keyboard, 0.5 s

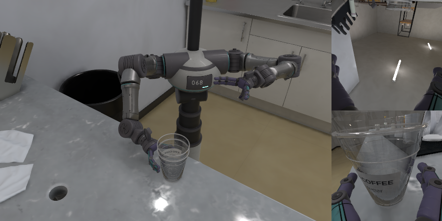R 9 597 552, 70 8 -71, -71 0 -70, 78, tips 0 -45 96, 8 44 97, -8 44 97. L 197 454 712, -81 -7 -58, 59 -2 -81, 83, tips 0 64 87, 8 -63 88, -8 -63 88. Camera 653, 0 60 80, 100 0 0

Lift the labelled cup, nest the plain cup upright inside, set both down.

R> a50 r16 w52 z5 thumb 0 -2 -1 index 0 2 0 middle 0 2 -1 L> x1
